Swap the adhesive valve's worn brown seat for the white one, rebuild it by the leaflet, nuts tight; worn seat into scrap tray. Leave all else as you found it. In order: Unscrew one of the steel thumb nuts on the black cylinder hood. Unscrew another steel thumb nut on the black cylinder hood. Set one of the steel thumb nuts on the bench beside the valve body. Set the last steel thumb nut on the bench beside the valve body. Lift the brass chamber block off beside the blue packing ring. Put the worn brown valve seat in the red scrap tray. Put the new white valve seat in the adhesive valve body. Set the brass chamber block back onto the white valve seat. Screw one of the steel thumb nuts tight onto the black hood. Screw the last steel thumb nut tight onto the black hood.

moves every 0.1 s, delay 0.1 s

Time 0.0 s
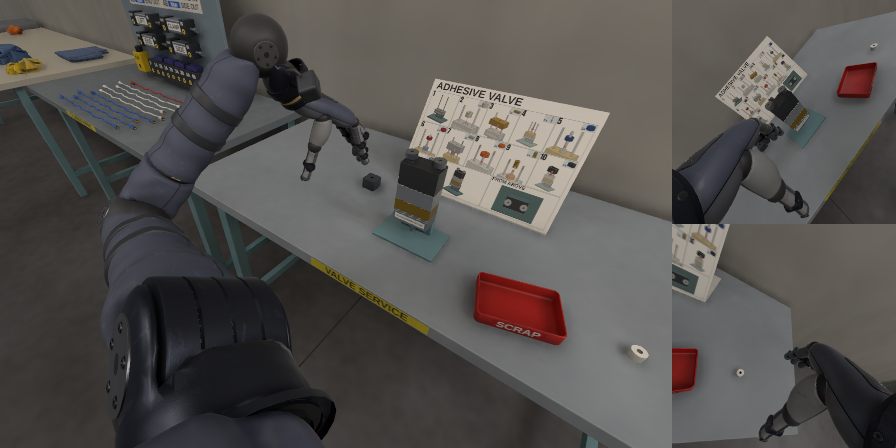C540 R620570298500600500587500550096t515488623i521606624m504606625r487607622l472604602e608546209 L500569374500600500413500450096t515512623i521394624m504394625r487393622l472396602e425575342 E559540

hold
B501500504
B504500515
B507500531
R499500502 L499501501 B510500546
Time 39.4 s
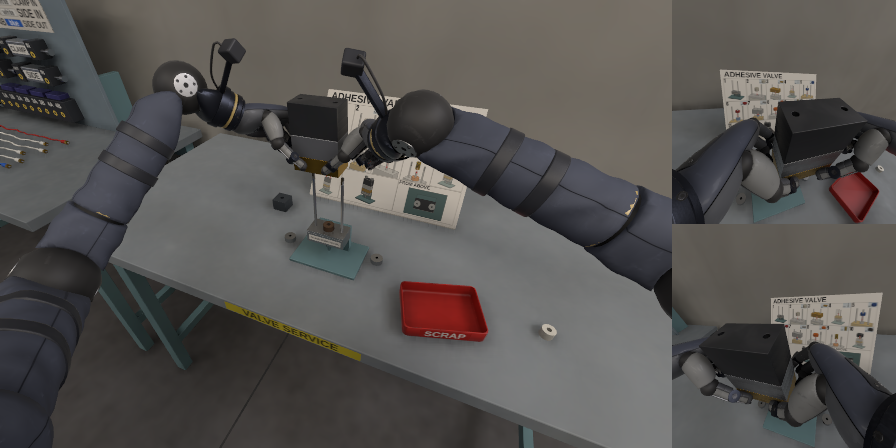C539 R499565374435571528540500592025t515518624i515573626m507545563r490542557l478542551e585553292 L487566379565571471460499408026t514482624i514427625m507455563r490457556l478458551e407579317 E516539

R485508460 L482505462
R490521469 L487518471
R495535480 L492533482
R499545491 L496544492
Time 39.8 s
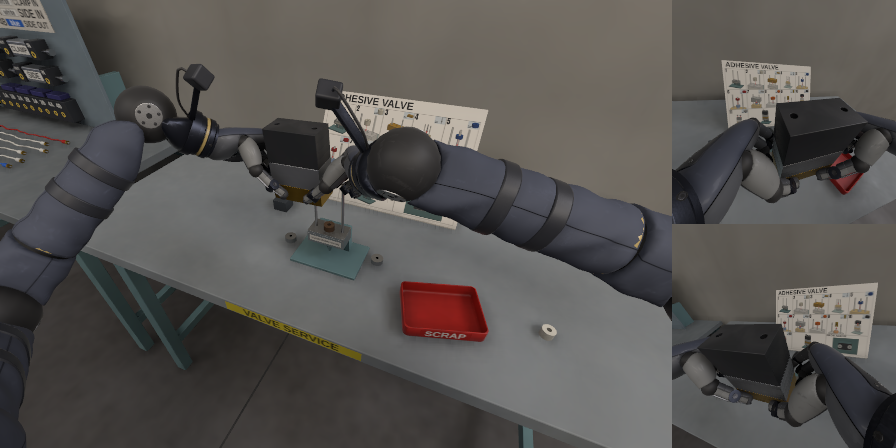C539 R492571359435570529540500592026t515518624i516573626m507545562r490543556l478542551e587556292 L480571364565571471460500408026t514483625i514428625m507455563r490457556l478458551e394582306 E516539

R501549497 L498548498
R501549499 L499549500t505470492i504526492
R502549498 L499548499
R502549498 L499547499
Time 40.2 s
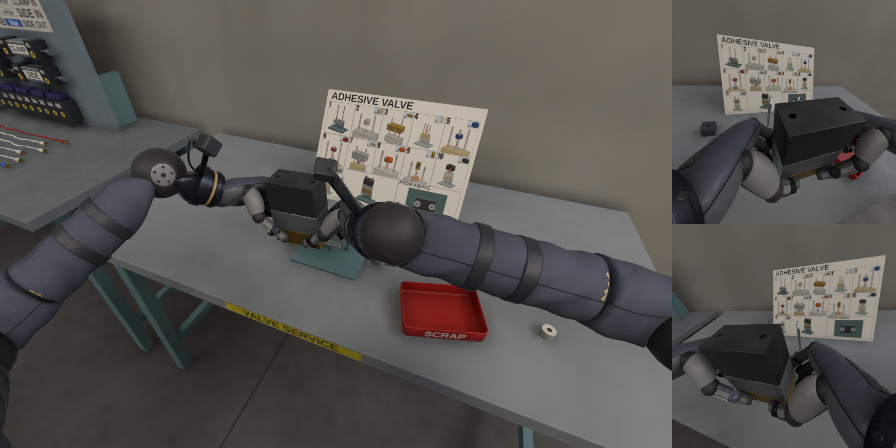C539 R491592356435571528540500592026t515518624i516573626m507545562r490543556l478542551e587568290 L479593362565570471460499408026t514483625i514428625m507455563r490457556l478458551e389589297 E516539

R501550498 L499548499
R501548499 L499547500
R501544499 L499543499
R501534498 L499532499
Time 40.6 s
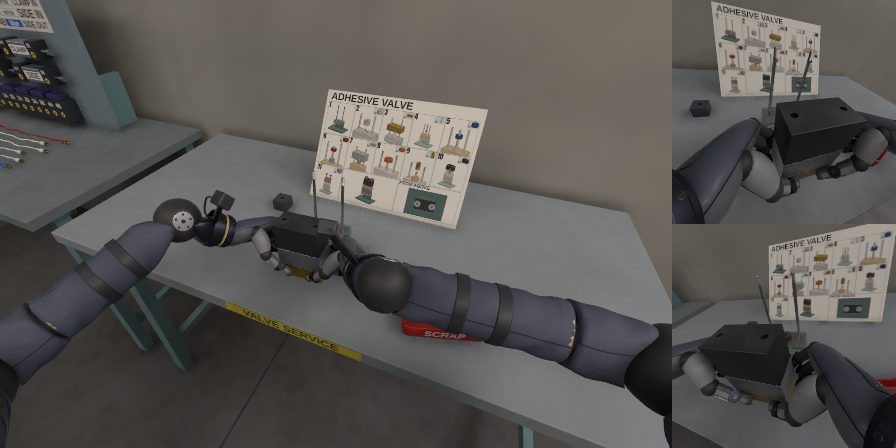C539 R491614356435571528540500592026t515518624i516573626m507545562r490543556l478542551e587581287 L479615362565570471460499409026t515483625i514428625m507455563r490457556l478458551e390597291 E516539

R502523498 L500521499
R501513498e498503500 L500512499
R501508498e499493504 L499508499
R501504499e500486506 L499503499
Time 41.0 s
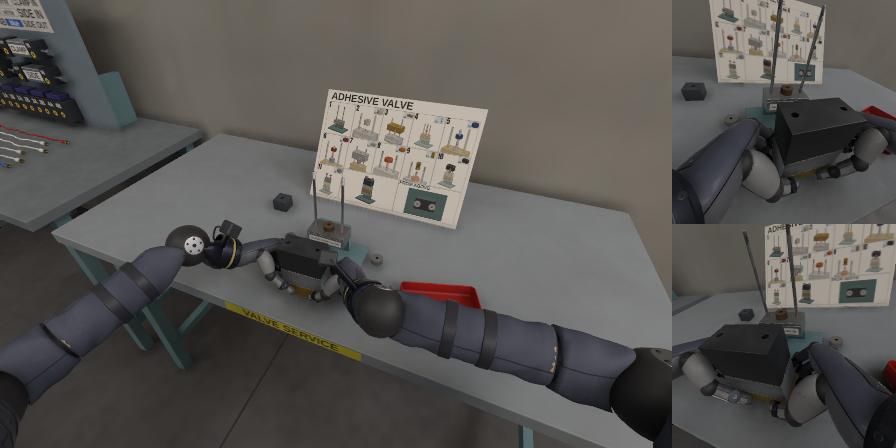C539 R491627356435571528540500592026t514518624i516573626m507545562r490543556l478542551e585586285 L479627362565570471460499408026t515483625i514428625m507455563r490457556l478458551e392601288 E516539

R501501498e500486506 L499501499
R501500498e500491504
Re500498501
hold
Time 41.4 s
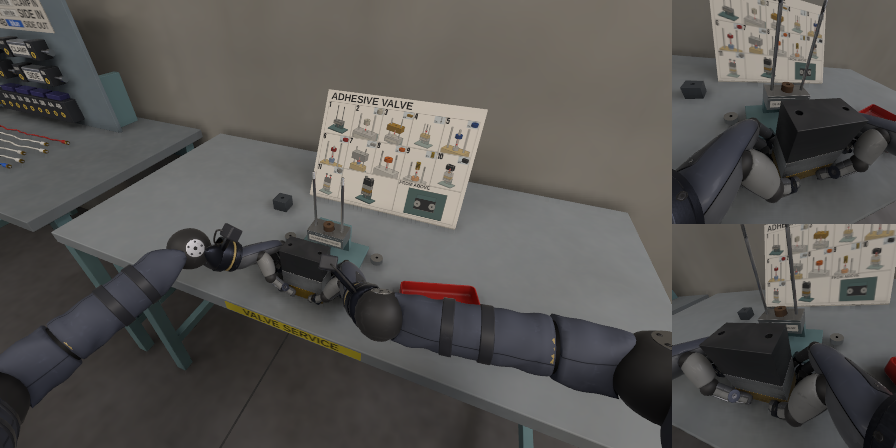C539 R492628357435570528540500592026t515519624i516573626m507545562r490543556l478542551e585582287 L479628362565570471460500408026t516482625i514428625m507455563r490457556l478458551e392602289 E516539

hold
R500502499t502514498i501485497 L499502499t501485497i502513497
R501502498t499500500i500499500e500497501 Lt500501500i500501500
Rt500499500i500502500 Lt500502500i500499500
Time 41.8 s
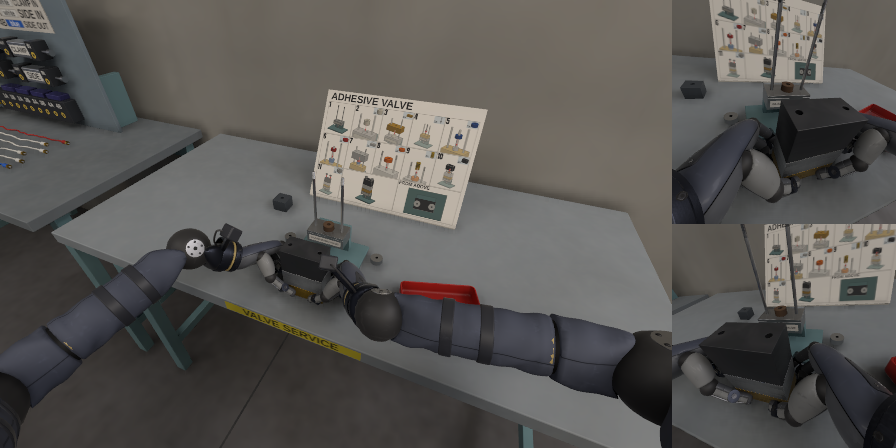C539 R491628357435570528540500592026t515518624i516574626m507545562r490543556l478542551e585582288 L479628362565570471460500408027t516483624i514427625m507455563r490457556l478458551e392602289 E516539

R502502499t499497500i500502500 L498502500t500503500i500498500
R504502498t500496500i500502500e504496500 L497501500t500503500i500497500
R507500497t500493500i500506500m500499503r500499502l500499501e506493500 L495498501t499506500i500493500m500501503r500501502l500501501
R513493494i500507500m500499506r500497503l501497503e513491497 L490493504t499512500i500485500m500500506r500504504l501502505
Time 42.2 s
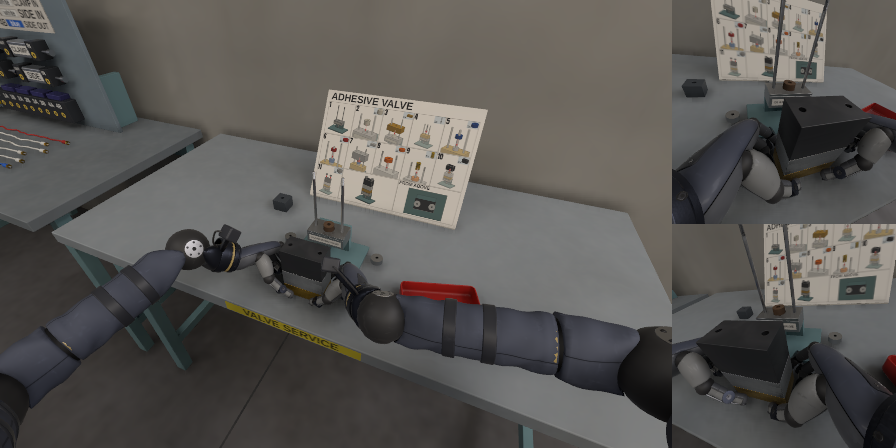C539 R493629356435570528540500592032t515515624i516577626m507545562r490543556l478542551e586580288 L478629362565571471460500408032t516486625i514423626m507455563r490457556l478458551e392602288 E516539

R521487492500499500500t500497500i500504499r500498506l500498504e522488493 L486489506t500518500i501480500m500500506r500501505l500501503
R529478494500496500500m500500506r500499504l501499506 L486488506t500513500m499500506r500501503l501501505
R533472498500493500500t500501500m500500506r500500503 L489489505m499501505r499499504l501501504
R527467511500490500500i499500500r500500502l501500504 L493492504m500501504
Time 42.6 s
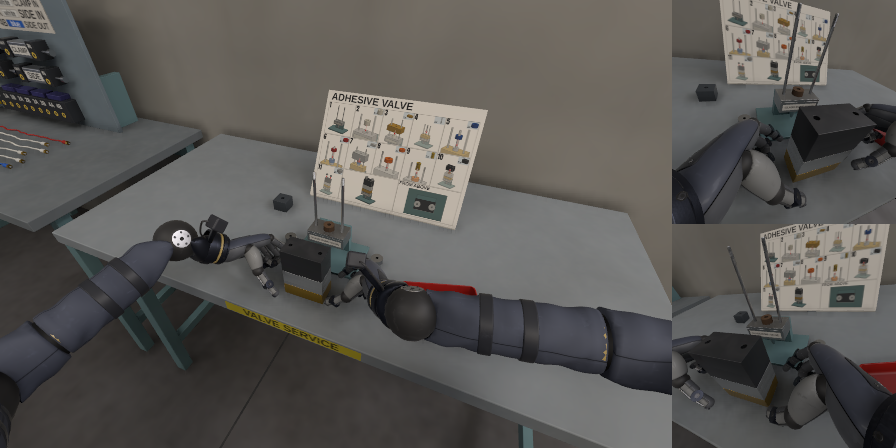C539 R503622354434570526536500593038t515510624i516582625m507544570r490540562l478540556e595575285 L473625365565571471460499408059t515503625i515403626m506456571r490459561l478460556e390600289 E516539

R518466524500488500500r500500502l500500502 L496497502r500500503l500501502
R511473536499487500500m499500501r500500502 Lr500500502
R507482542499488500500r500500502l500499501 L499500500m500500501l500500501
R503489536500491500500r500500502e474459515 Lr500501501
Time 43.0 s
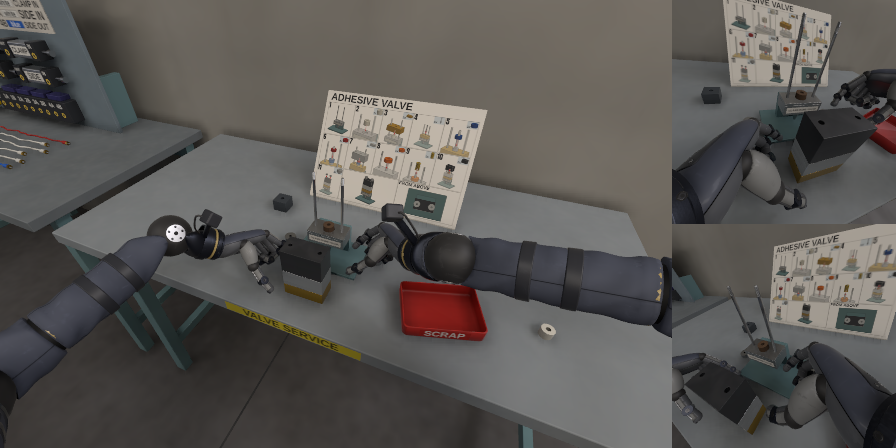C539 R510610364430571513519501598037t515511624i515582625m506544574r490540564l478540559e600558284 L471623366565571471460500408059t515504625i515402626m506457574r490459564l478461559e389599289 E516539

R497495523500494500500e470462513 Lr500501501
R495498518500496500500e461459513 Le497497500
R496499520501497500500e444454513 Lr500500501
R494496521501496500500e437462511
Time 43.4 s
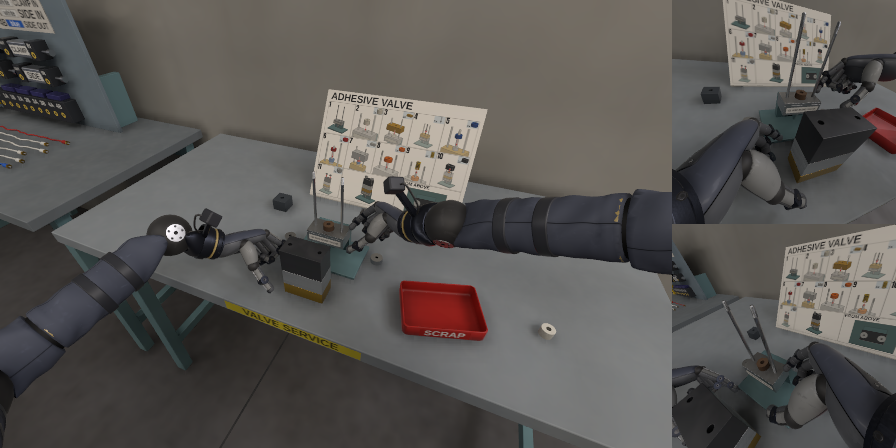C539 R509607375429570507510500600037t515511624i515582625m506544574r490540566l478539560e586540291 L471623366565571471460499408059t515504625i515402626m506457574r490460565l478461560e389598289 E516539

R485496519500493500500e449488509
R478499515499492499500e467509508
R479502511499494500500e479516507
R484501508500496500500e487513505
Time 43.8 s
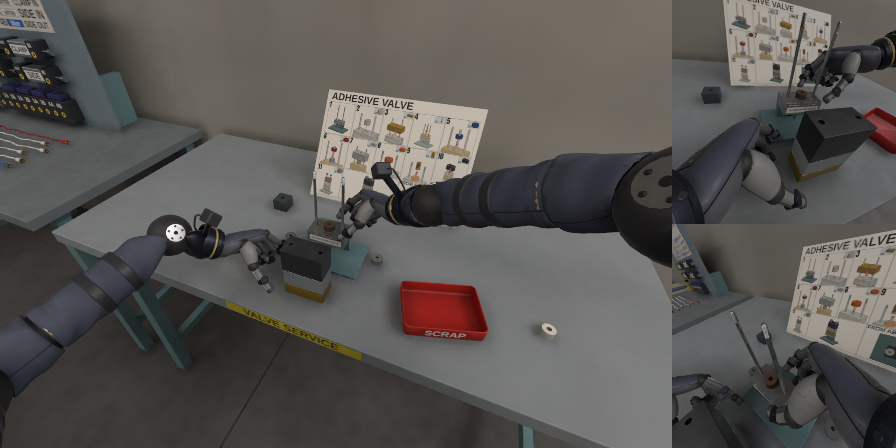C539 R502606382429571500499500600037t515511624i515582625m506544574r490540566l478539560e565532295 L471623366565571471460499408059t515504625i515402626m506457574r490460566l478461560e389597289 E516539

R491501504
R496500501
hold
hold
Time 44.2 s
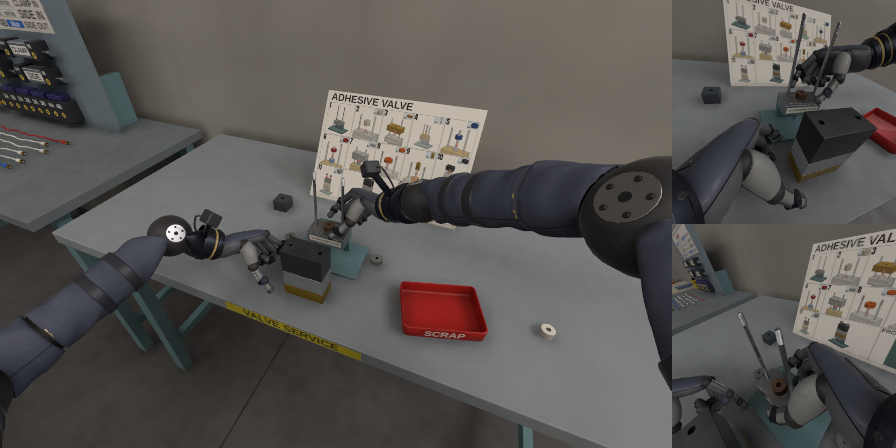C539 R498607384429571498497500600037t515511624i515582625m506544574r490540566l478539560e561536297 L471623366565571471460500408059t515504625i515402626m506457574r490460566l478461560e389598289 E516539

hold
R499500501502502500500t500507500i500492500
R497500501503504500500t500512500i500488500
R498500500502503500500t500511500i500488500
R499500500t500510500i500488500e507505500
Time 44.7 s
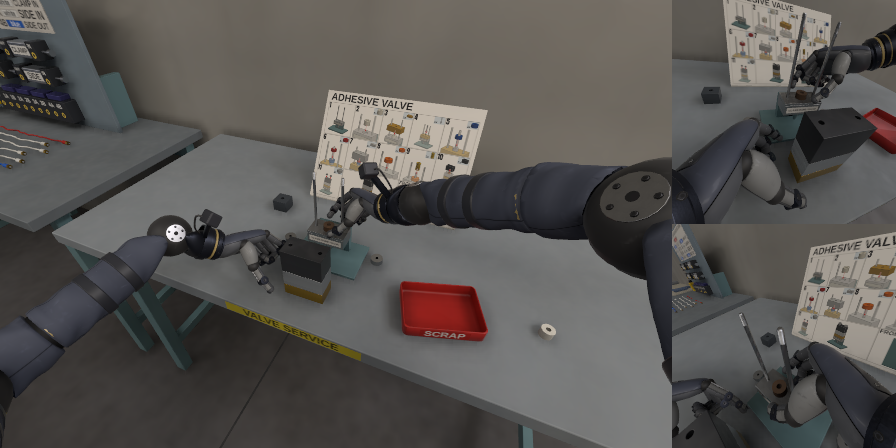C539 R498607385429571502500498600028t515517625i515576625m506544574r490540566l478539560e562537297 L471623366565571471460500408059t515504625i515402626m506457574r490460566l478461560e389598289 E516539

Rt500510500i501489500e506505500
Rt500509500i500494500m500500501
R500500500t500504500i500495500
R499501500t500501499i500497499
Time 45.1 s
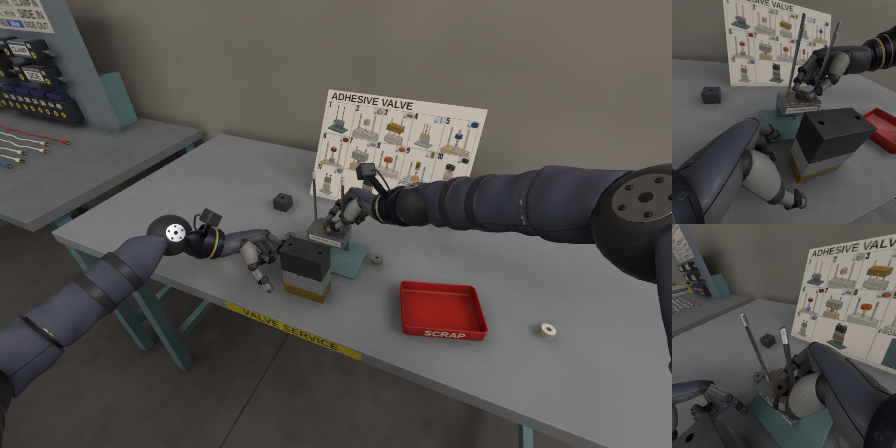C539 R498607385429571503501497600010t515529625i515564626m506544574r490540566l478539560e564538297 L471623366565571471460500408059t515504625i515402626m506457574r490460566l478461560e388598289 E516539

Rt500505498i501491497m500500499r500500499l501501499
R500501500t501512496i502487495m500500497r500500497l501500497
Rt501514496i502486496l501500497
Rm500500497r500500497l501500497
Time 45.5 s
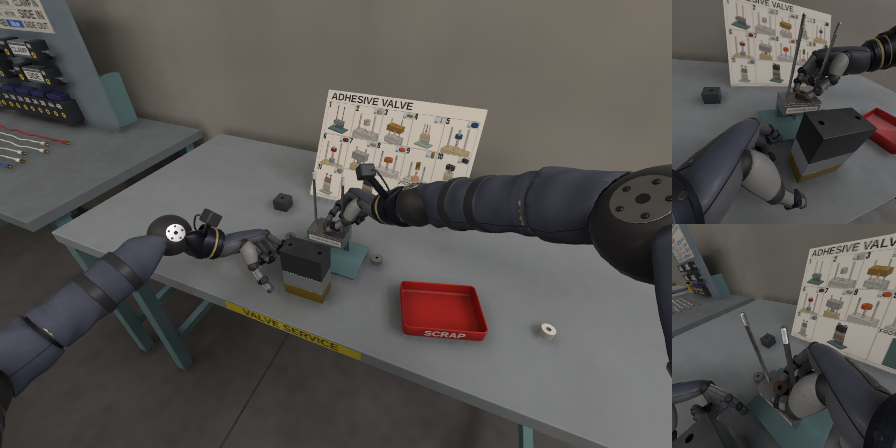C539 R497607385429571503501497600009t515529624i515562625m506544573r490540565l479539558e564538297 L471623366565571471460500408059t515504625i515402626m506457574r490460566l478461560e389598289 E516539

Rm500500497r500500497l501500497
Rm500500497
R500498500m500500497r500500497l500500498
R500486500
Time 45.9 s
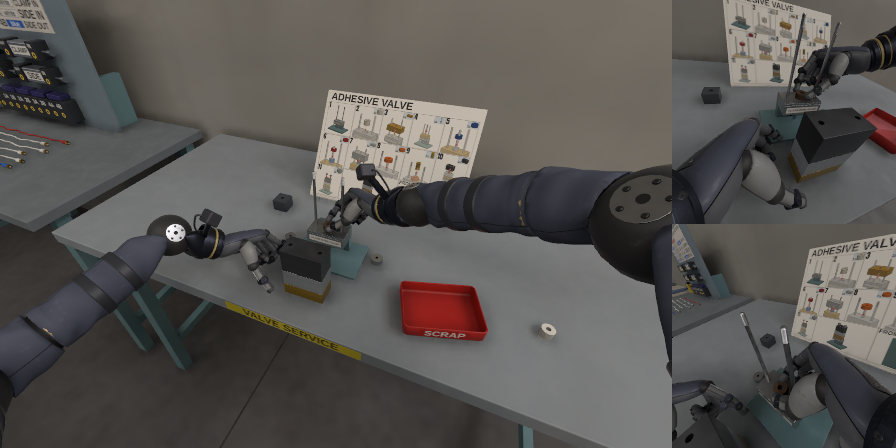C539 R497607385429571503501497600008t515529624i515561625m506544569r490540561l480539555e564538297 L471623366565571471460500408059t515504625i515402626m506457574r490460566l478461560e389598289 E516539

R500471500m500500497r500501497l500501498e502481495
R500456499e502472492
R500448499t501506498i501495498m500500497l500501498e499467490
R500445500m500500497r499501499l500501499e497466488
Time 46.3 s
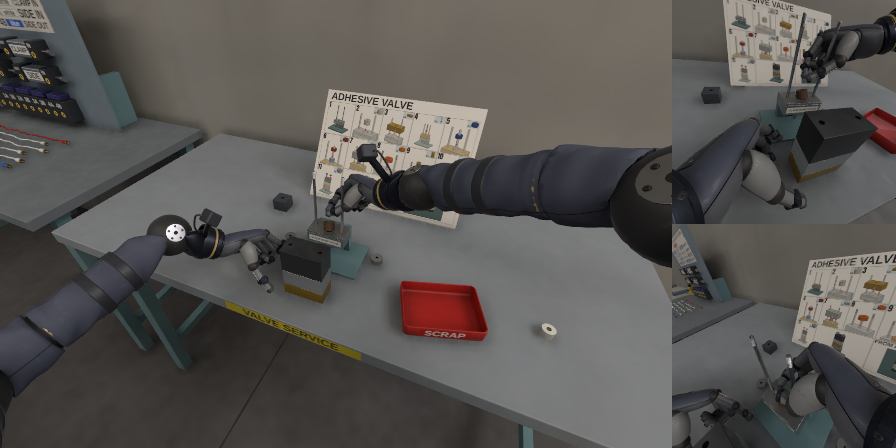C539 R497596385429571503501497600000t516539621i517551622m506544566r490540558l479540553e564530295 L471623366565570471460499408059t515504625i515402626m506457574r490460566l478461560e389597289 E516539

R500456500499500501500t499493503i498510503m500499505r500500506l500499505e497475490
R500478500t499493503e499488494
Rm500500506e500498499
Rm500500502r500500502l500500502
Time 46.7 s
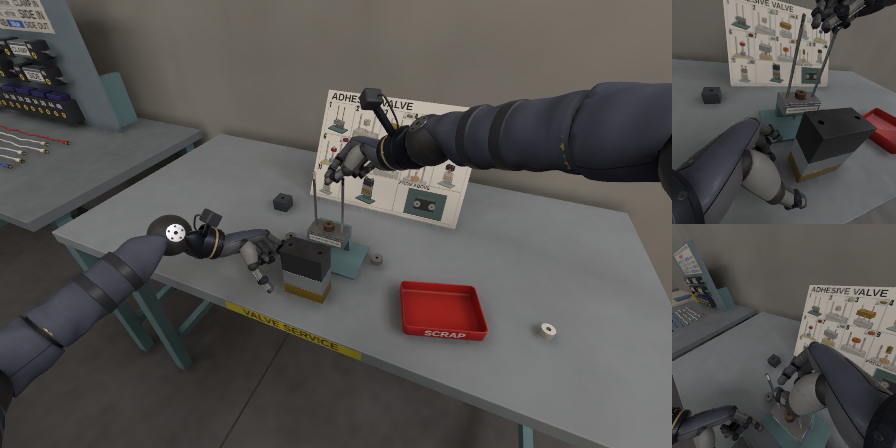C539 R497578385429570503501497600000t515535624i516558625m506543569r490540562l479539556e563520291 L471623366565571471460500408059t515504625i515402626m506457574r490460566l478461560e389598289 E516539

R500496500t500494500i499506500m500500502r500500502l500500502
R500486500t500486500i499514500m500500502
R501475500499499499500t500480500i500520500m500500502r500500502l500500502
R502465500499498499500i500515500m500500502e495486493
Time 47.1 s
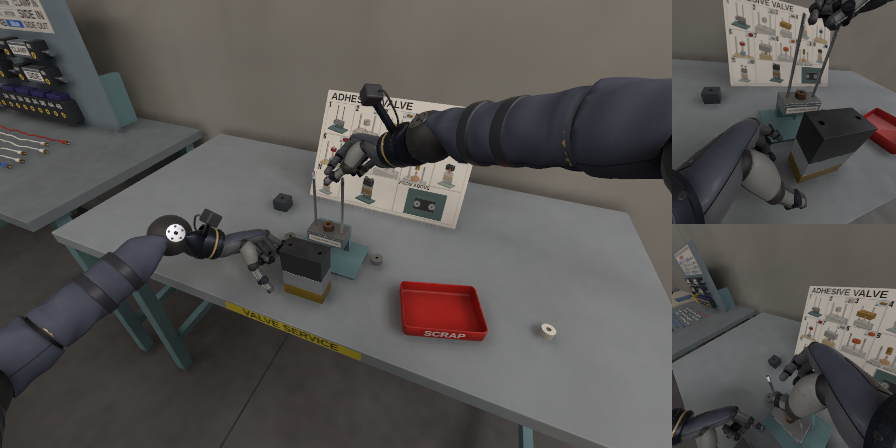C539 R497577385429570502501498600008t515530624i515563625m506543572r490540564l478539558e563519290 L471623366565571471460499408059t515504625i515402626m506457574r490460566l478461560e389598289 E516539

R502462499499498500500
R503468499499498500500
R503478499499498500500
R501489499499499500500
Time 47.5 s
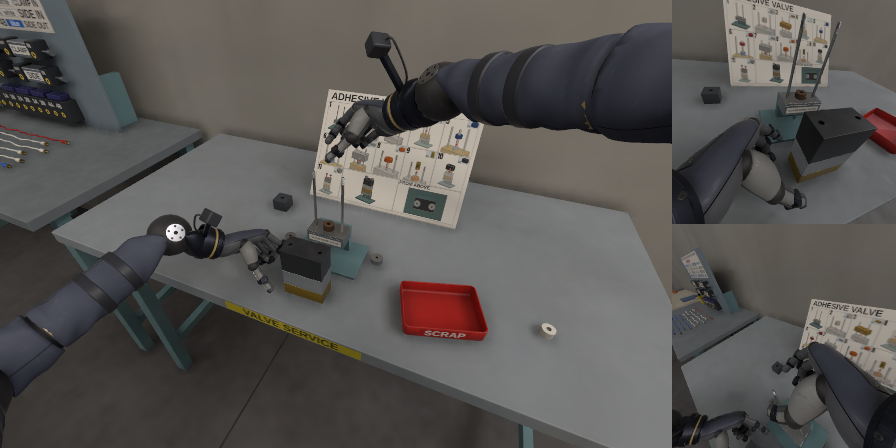C539 R498561385429571499498499600035t515512624i515581625m506543574r490540566l478539560e560512287 L471623366565571471460500408059t515504625i515402626m506457574r490460566l478461560e389598289 E516539

hold
R500500500
hold
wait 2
R500499500
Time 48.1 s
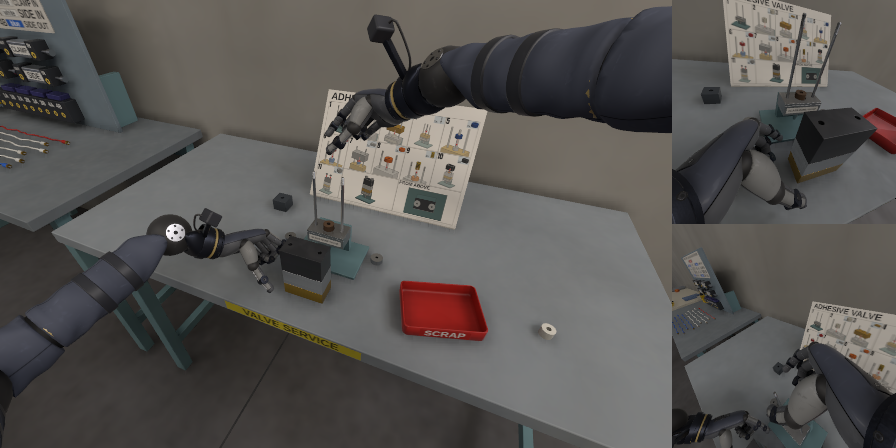C539 R499559384429571498497500600035t515512624i515581625m506543574r490540566l478539560e560512287 L471623366565571471460500408059t515504625i515402626m506457574r490460566l478461560e389597289 E516539

R497497501502500501500
R492494502505499502500
R488490503508498504500
R485485505510498505500e502504502
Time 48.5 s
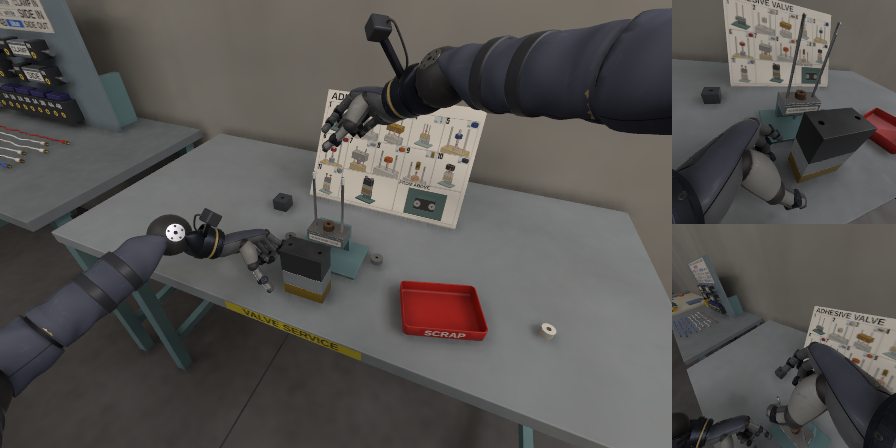C539 R496557385428569500496495600035t515512624i515581625m506543574r490540566l478539560e560512287 L471623366565571471460500408059t515504625i515402626m506457574r490460566l478461560e389597289 E516539

R483481507513499506500e501504503
R482478508515500507500e503506503
R484476509516502507500e505508504
R487473511516505506500e506509504
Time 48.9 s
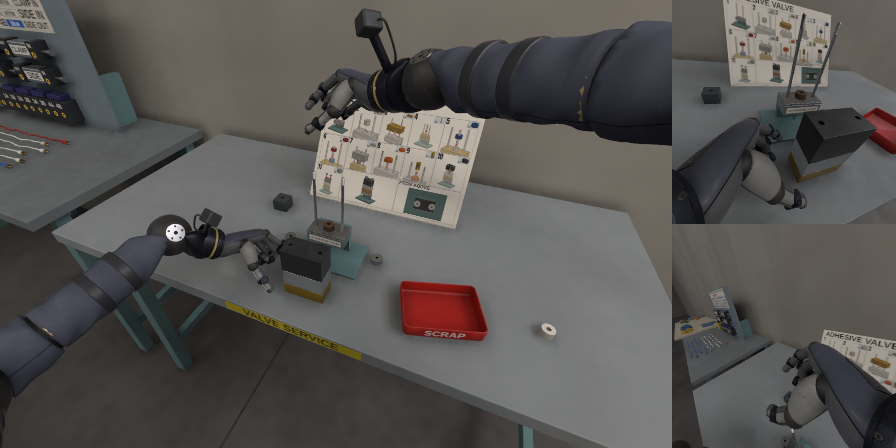C539 R489548389422561513496475597035t515512624i515581625m506543574r490540566l478539560e561514288 L471623366565571471460500408059t515504625i515402626m506457574r490460566l478461560e389597289 E516539

R491472512516507505500e506509504
R495472512514510504500
R500475512511512502500
R505480511508513500500e509514505
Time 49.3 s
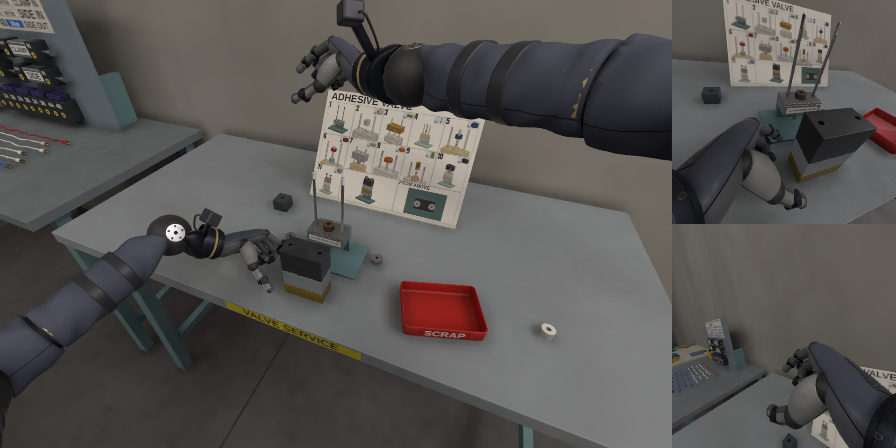C539 R485536395422552535510455589035t515512624i515581625m506543574r490540566l478539560e563517290 L471623366565571471460500408059t515504625i515402626m506457574r490460566l478461560e389597289 E516539

R510485509505514498500e511516506
R514493507500513495500e509514505
R514498504496511494500e507513504
R513511500490508494500e507518506
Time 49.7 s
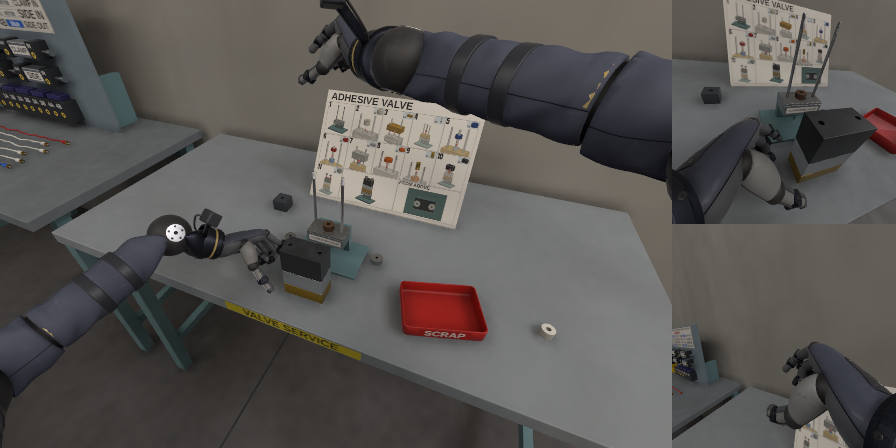C539 R490531399433553551524451584035t515512624i515581625m506543574r490540566l478539560e566522291 L471623366565571471460500408059t515504625i515402626m506457574r490460566l478461560e388598289 E516539

R513525498485503496500e509525507
R513535496482499498500e510530507
R511536493482495499500e508529507
R508533488483492500500e508526505
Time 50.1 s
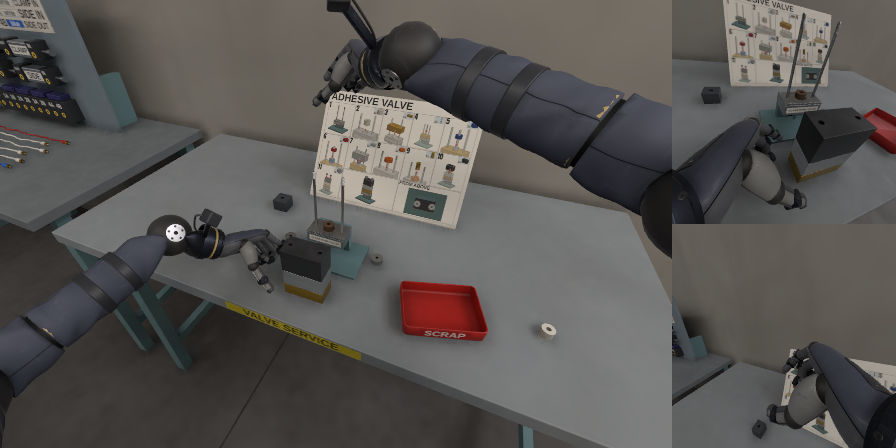C539 R496543397437567539525470592035t515512624i515581625m506543574r490540566l478539560e570532294 L471623366565571471460499408059t515504625i515402626m506457574r490460566l478461560e389598289 E516539

R505528485484490500500e507525502
R503523483487489500500e505524503
R503518484489488501500e505521501
R503514486492489502500e504518501
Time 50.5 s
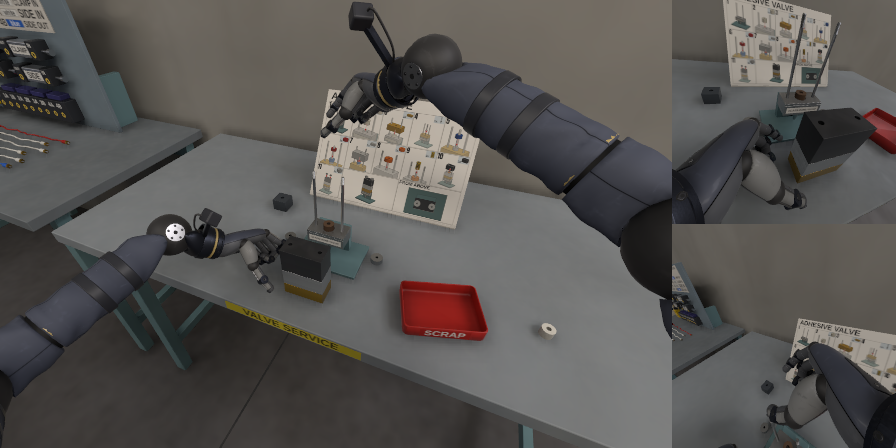C539 R498554390432572514511491599035t515512624i515581625m506543574r490540566l478539560e573543296 L471623366565571471460500408059t515504625i515402626m506457574r490460566l478461560e389598289 E516539

R503510488494491502500
R502507491496493502500
R501503494497496501500
hold
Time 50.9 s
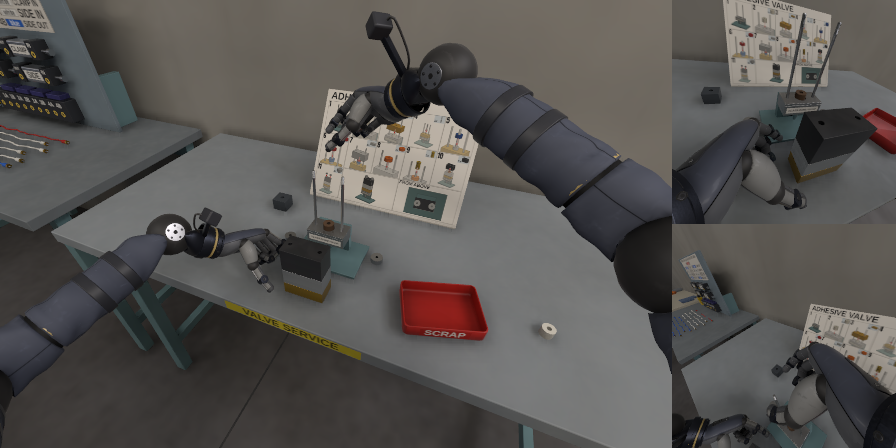C539 R499558385429571499498499600035t515512624i515581625m506543574r490540566l478539560e575549296 L471623366565571471460500408059t515504625i515402626m506457574r490460566l478461560e388597289 E516539

R500500499500499500500
hold
hold
R499515501
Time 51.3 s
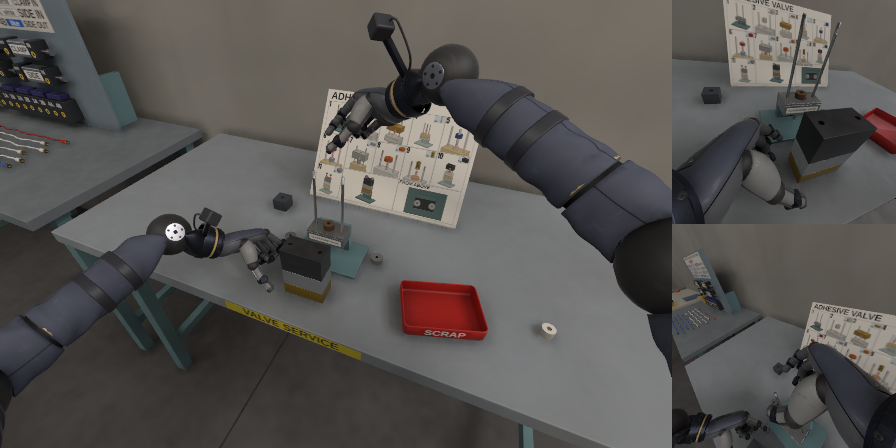C539 R498558384429571498497500600035t515512624i515581625m506543574r490540566l478539560e575549296 L471623366565571471460500408059t515504625i515402626m506457574r490460566l478461560e388597289 E516539

R498531501
R498545501
R498551501
R499555501
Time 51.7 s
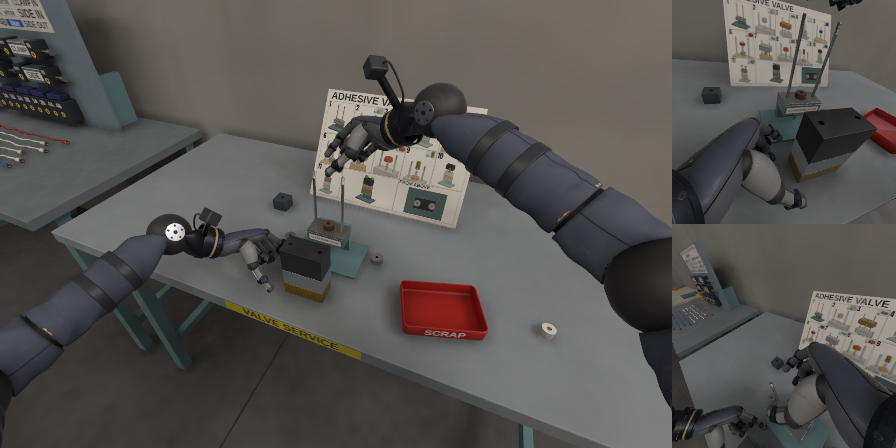C539 R498573385430571498497500600035t515512624i515581625m506543574r490540566l478539560e576556296 L471623366565571471460500408059t515504625i515402626m506457574r490460566l478461560e388597289 E516539

R500554500
R500552499
R500548499
R501538500500501500500
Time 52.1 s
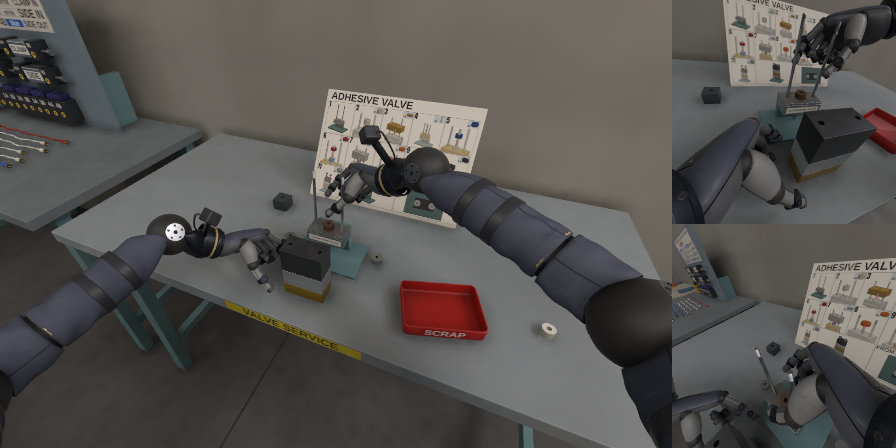C539 R497596385429571498497500600035t515512624i515581625m506543574r490540566l478539560e577569294 L471623366565571471460500408059t515504625i515402626m506457574r490460566l478461560e388597289 E516539

R500526500
R500514500
R500506500
hold
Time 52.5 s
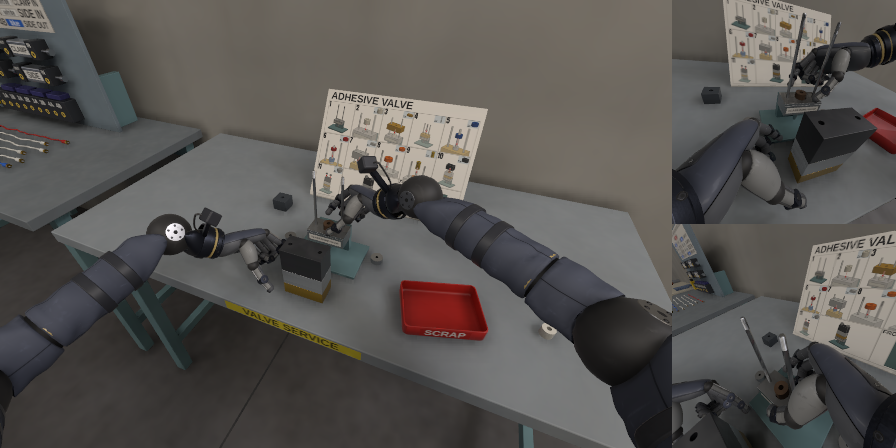C539 R498606385429571498498500600035t515512624i515581625m506543574r490540566l478539560e576575293 L471623366565571471460500408059t515504625i515402626m506457574r490460566l478461560e388597289 E516539

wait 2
R500500500t500509500i500492500
R499501500t500503500i500498500
Rt501508499i501493499m500500499r500500499l501500499
R500501500t500504500i500495500m500500501r499500500l501500500
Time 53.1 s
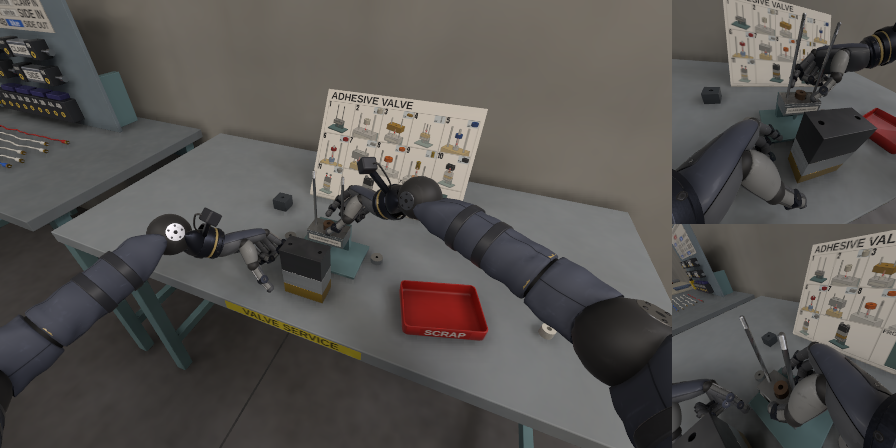C539 R497606385429571498498500600028t515517624i515577625m506543574r490540566l478539560e575575293 L471623366565571471460500408059t515504625i515402626m506457574r490460566l478461560e388597289 E516539

Ri500496500
R500501500t500503500i500497500m500500501r500500501
Rt500499500i500499500
R500501500t500505499i500494499m500500499r500500499l500500499
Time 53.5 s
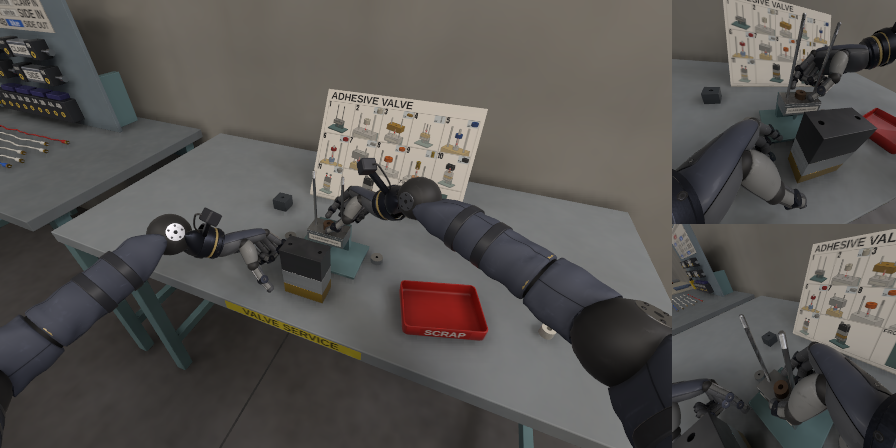C539 R497607385429571498498500600022t515521624i515572625m506543575r490540566l479539560e575575293 L471623366565571471460500408059t515504625i515402626m506457574r490460566l478461560e388597289 E516539

Rt500502500i500498500r499500500l499500500
R500501499t500503500i500498500r500500499l500500499
Rt501508499i501493499m500500498r500500498l500500498
Rt500501500i500499500m500500501r501500500l501500500
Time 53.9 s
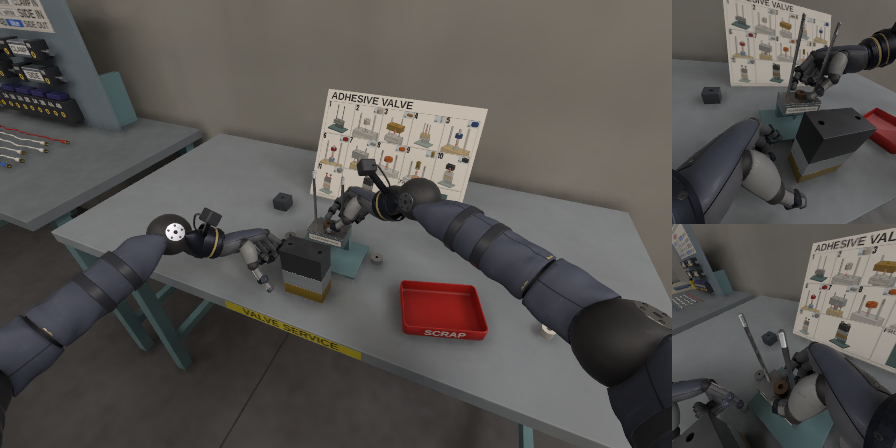C539 R497607385429571498498500600017t515524624i515569625m506543574r490540566l478539559e575576293 L471623366565571471460500408059t515504625i515402626m506457574r490460566l478461560e389597289 E516539

Rt500506499i500494499m500500499r500500499l501500500
Rt499496501i499504501m500500501r500500502l500500501
R500500500500499500500t499501501i499499501l500500501
R500500501499498500500r500500501
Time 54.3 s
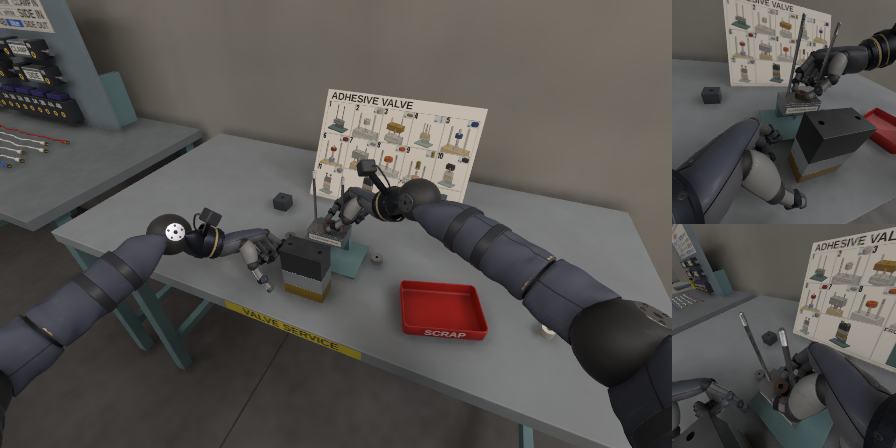C539 R497607385429571498498500600011t515528624i516566625m506543573r490540565l479539559e575576293 L471623366565571471460500408059t515504625i515402626m506457574r490460566l478461560e389597289 E516539

R500501500498498500500t501508498i501492498m500500499r500500498l500500499
Rt500503500i500496500m500501501r500501500l501500500
R500500500t500503499i500497499
Rt500507498i501492498m500500499r500500499l500500499
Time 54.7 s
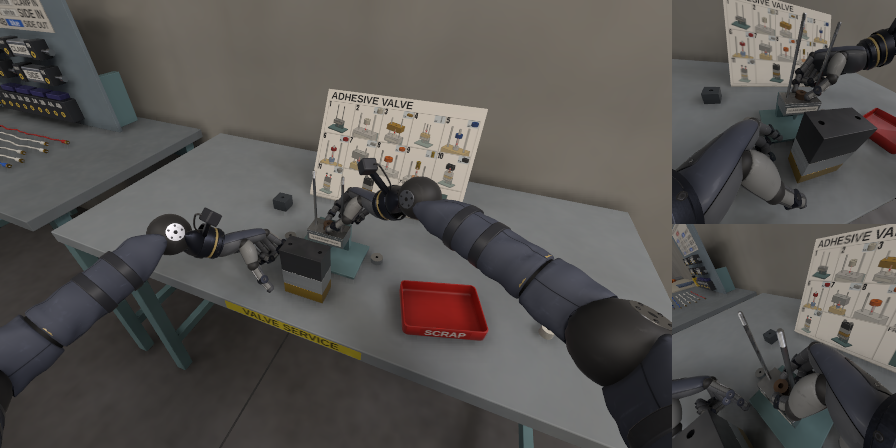C539 R497607385429571495495502600009t515529624i515565625m507543573r490540565l479539559e574576293 L471623366565571471460500408059t515504625i515402626m506457574r490460566l478461560e389597289 E516539

Rt501513496i502487496m500500497r500500497l500500497
Rt501514496i502487496
Rt502513497m500500497r500500497l501501497
Rm500500497r500500497
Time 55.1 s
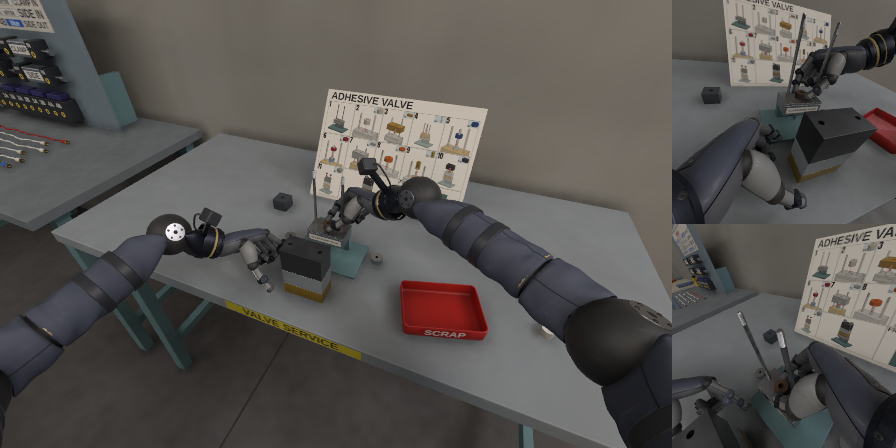C539 R497607385429571496496502600008t515530624i515563625m507544572r490541563l479539557e574576293 L471623366565571471460500408059t515504625i515402626m506457574r490460566l478461560e388597289 E516539

Rm500500497l501501498
R501497500m500500497r500500497l500500498
R500485500
R500470500m500500497r500501497l500500498
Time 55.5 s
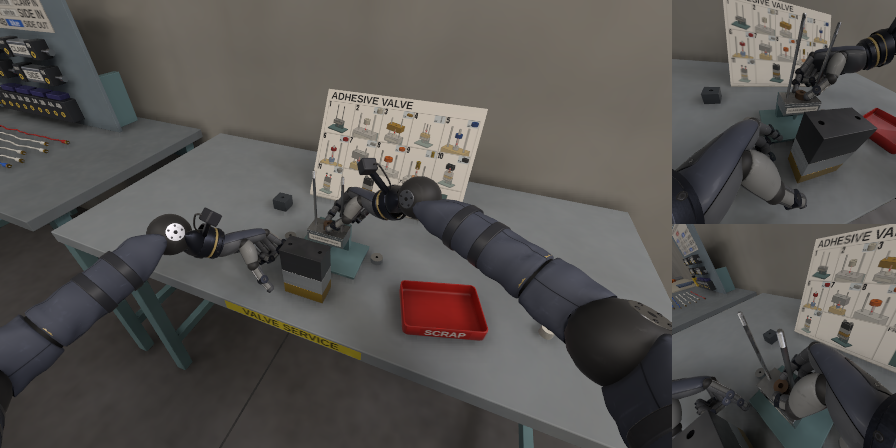C539 R497607385429571496496502600008t515531624i515563625m507544568r490541560l479540554e574576293 L471623366565571471460500408059t515504625i515402626m506457574r490460566l478461560e388597289 E516539

R500456500
R500449499m500500497l500501498
R500445499r499501499
R502447498
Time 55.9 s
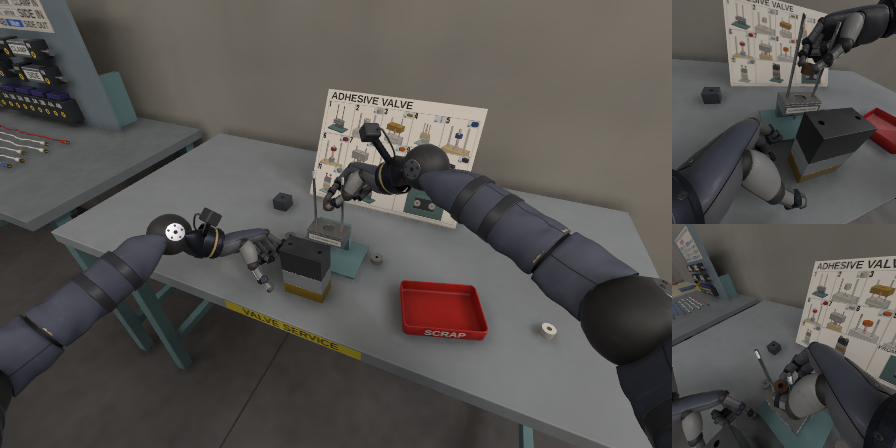C539 R497590385429571496496502600008t515531624i515563625m507544565r490541557l479540552e576567295 L471623366565571471460500408059t515504625i515402626m506457574r490460566l478461560e388597289 E516539

R511456491m500501499r499501499l500501499
R522469482
R534486473501500500500
R539503467
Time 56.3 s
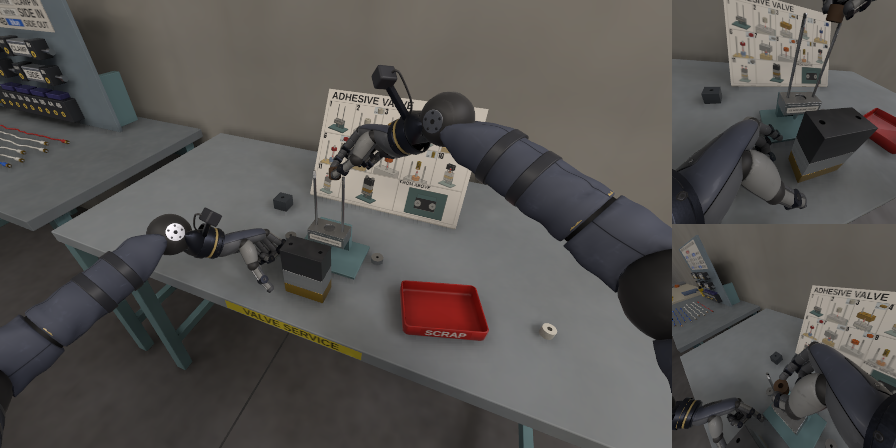C539 R502571381430571496496502600008t515531624i515563625m507545563r490542556l478542551e582557294 L471623366565570471460500408059t515504625i515402626m506457574r490460566l478461560e389597289 E516539

R539518467500500498500
R536527469
R533533471500499497500
R532536473500499497500
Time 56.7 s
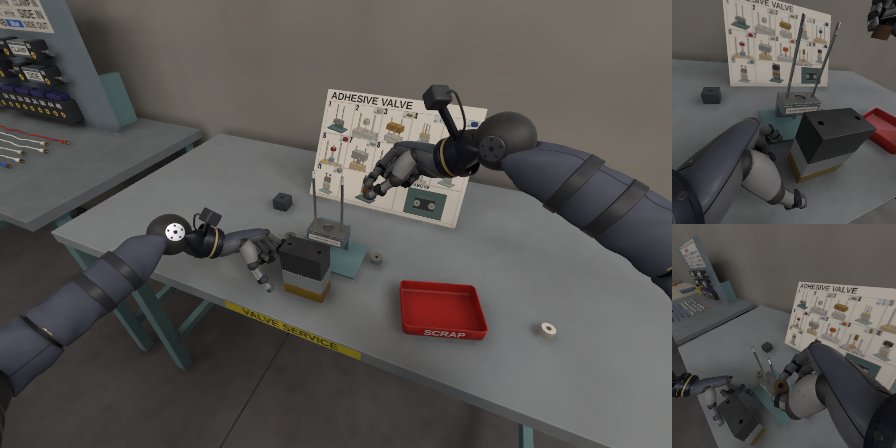C539 R518577367431572497497500600008t515531624i515563625m507545563r490542556l478542551e602562283 L471623366565570471460500408059t515504625i515402626m506457574r490460566l478461560e388597289 E516539

R532537474500500497500
R531537473500500497500
R531536473
R530537474500500498500
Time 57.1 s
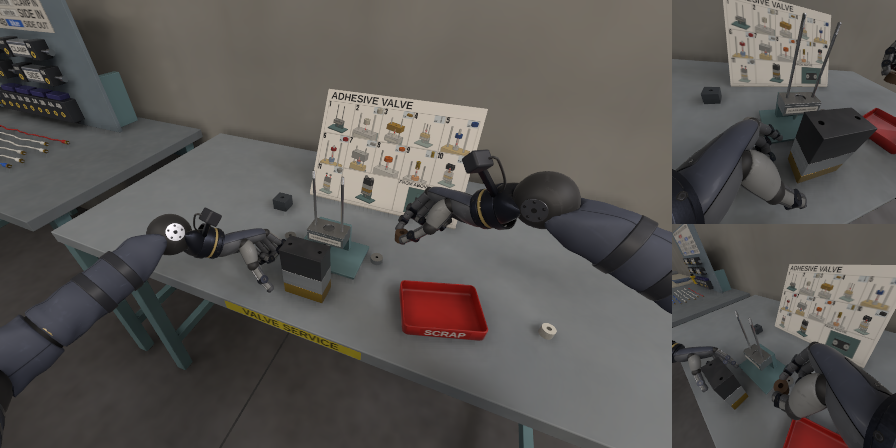C539 R532592355434575498497500600008t515531624i515563625m507545563r490542556l478542551e615569270 L471623366565571471460500408059t515504625i515402626m506457574r490460566l478461560e388597289 E516539

R528539476500500497500
R524540480500500497500
R514535488500500498500
R505528496499500498500
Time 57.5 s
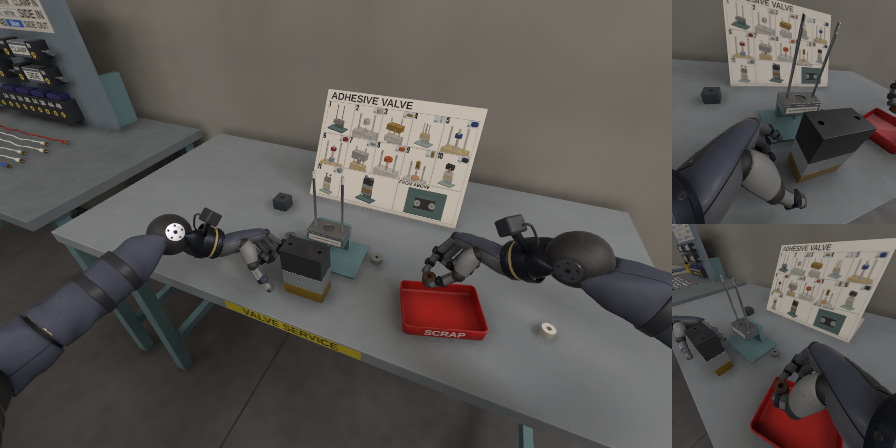C539 R544609345437578498497500600008t515531624i515563625m507545563r490542556l478542551e623575256 L471623366565571471460500408059t515504625i515402626m506457574r490460566l478461560e388597289 E516539

R500517500
R499508500
hold
hold
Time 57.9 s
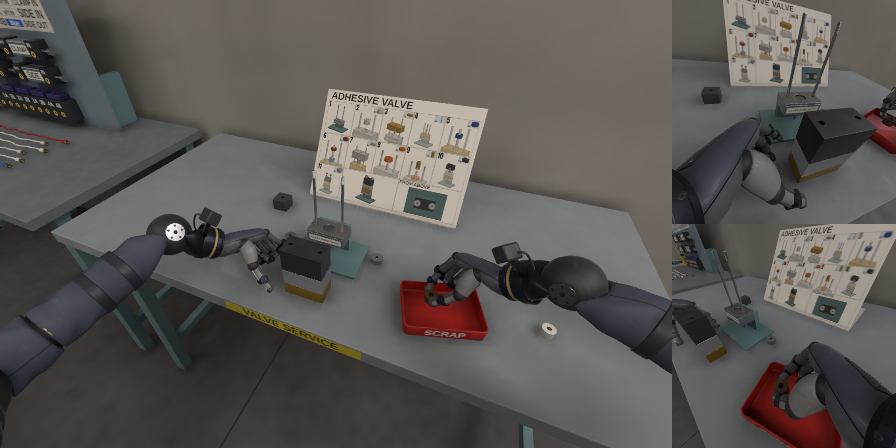C539 R545618344438579498497501600008t515531624i515563625m507545563r490542556l478542551e623578255 L471623366565571471460500408059t515504625i515402626m506457574r490460566l478461560e389597289 E516539

hold
hold
R500510500501500500500
R500520500
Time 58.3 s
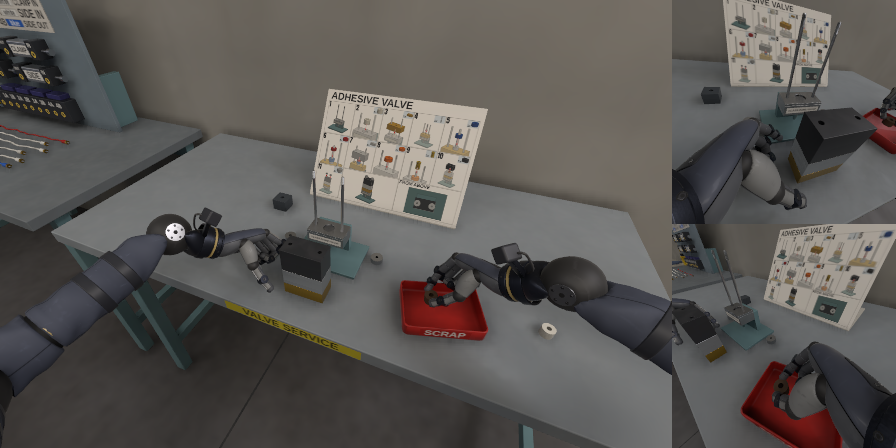C539 R545618344438579498497500600008t515531624i515563625m507545563r490542556l478542551e623578255 L471623366565571471460500408059t515504625i515402626m506457574r490460566l478461560e388597289 E516539

R500521500
R500514500
R500508500
R500504500
